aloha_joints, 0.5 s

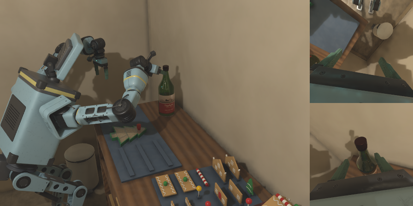R joints 136 57 -70 95 -109 67 30, 668 -331 302, 85 15 -50, 17 -99 0, 76. L joints 157 13 -90 82 -58 101 -107, 467 20 245, 0 0 -100, 0 100 0, 110. Torso joints 318. Base. Camera -364 -1526 855, 57 69 -43, 76 -65 -3
[2.742, 0.224, -1.574, 1.432, -1.006, 1.768, -1.875, 1.00, 2.370, 0.998, -1.217, 1.659, -1.903, 1.175, 0.529, 0.69, 0.318, 0.000, 0.000, 0.000]

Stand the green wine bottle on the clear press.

[2.741, 0.224, -1.574, 1.433, -1.006, 1.767, -1.875, 1.00, 2.372, 0.956, -1.226, 1.650, -2.043, 1.150, 0.634, 0.69, 0.318, 0.000, 0.000, 0.000]
